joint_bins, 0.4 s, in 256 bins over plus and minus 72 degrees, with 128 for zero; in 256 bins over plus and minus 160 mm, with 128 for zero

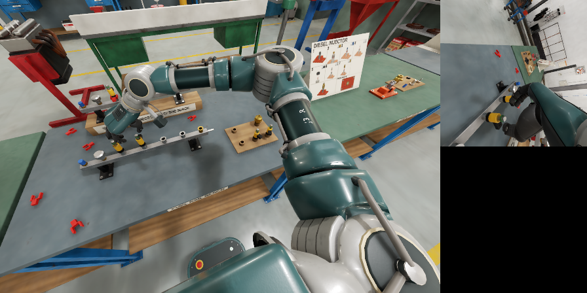R joints 97 21 -98 90 107 -42 -53, 556 135 169, 40 12 -91, -30 95 -1, 43, tips 15 17 124, 24 75 126, 6 75 126, -10 41 60, -22 39 54. Torso joints 724. Base. Camera 122 -31 556, 55 -22 -80, -37 -93 0

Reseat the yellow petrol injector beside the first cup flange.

126 110 136 100 147 108 103 138 128 129 128 128 128 128 129 127 128 128 128 132 129 128 129 126 128 128 128
